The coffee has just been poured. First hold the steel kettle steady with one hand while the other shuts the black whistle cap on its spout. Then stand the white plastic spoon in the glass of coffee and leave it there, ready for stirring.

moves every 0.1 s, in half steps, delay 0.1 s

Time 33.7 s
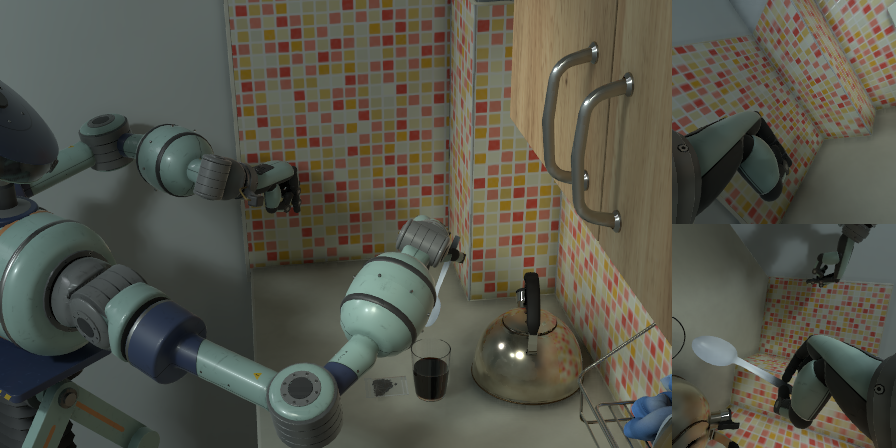C525 R540704645568550554439498579001t517534607i519555608m506544567r490541559e478707538 L473705695530588536444547432000t521456580i517452625m506457575r490460566e382676716

R499492470506492487500e500516506
R494494485e507492508
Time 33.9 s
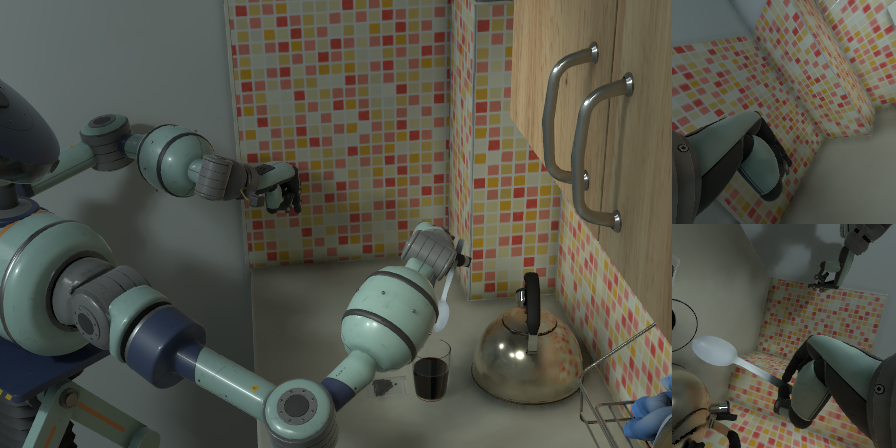C525 R542703641569543558436499577001t517534607i519555608m506544567r490541559e476712537 L473705695530588536444547432000t521456580i517452625m506457575r490460566e382677716

Re508482505
hold
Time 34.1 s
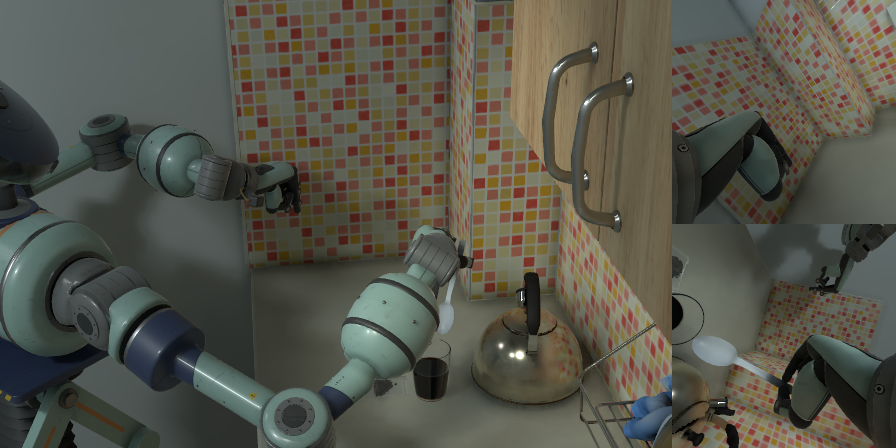C525 R542702640569541559435500576001t517534607i519555608m506544567r490541559e476714538 L473705695530588536444547432000t521456580i517452625m506457575r490460566e382676716

hold
hold
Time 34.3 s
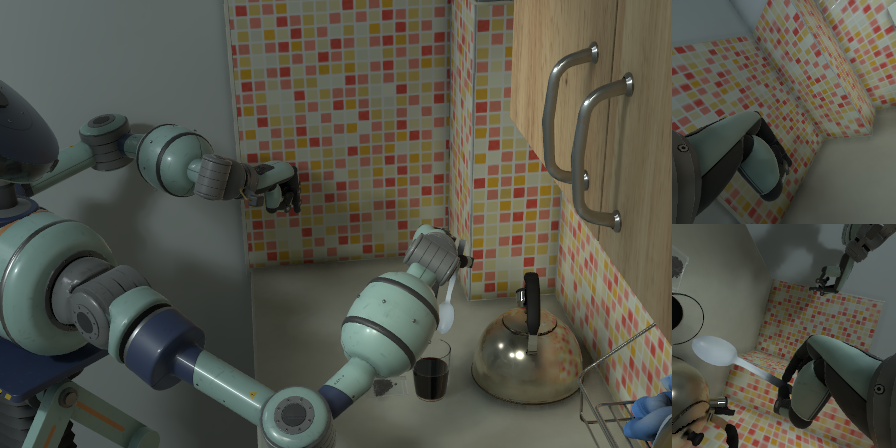C525 R542702640570541559435500576001t517534607i519555608m506544567r490541559e476714538 L473705695530588536444547432000t521456580i517452625m506457575r490460566e382676716

hold
R490500497
hold
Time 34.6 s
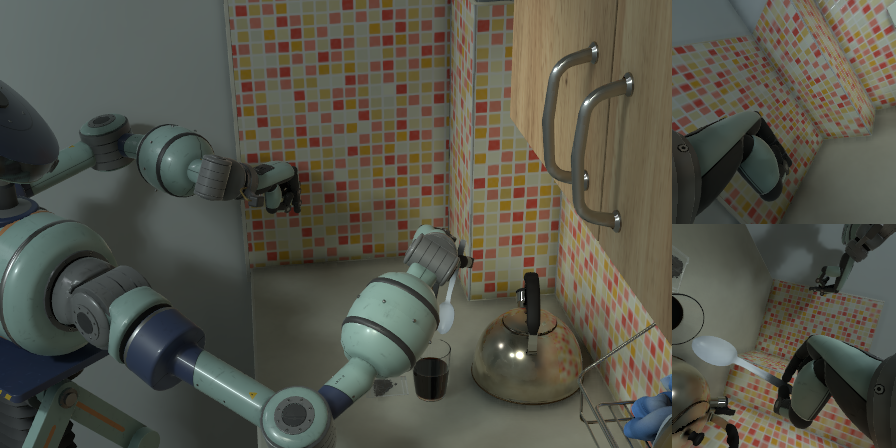C525 R542702640570541559435500576001t517534607i519555608m506544567r490541559e476714538 L473705695530588536444547432000t521456580i517452625m506457575r490460566e382676716

hold
hold
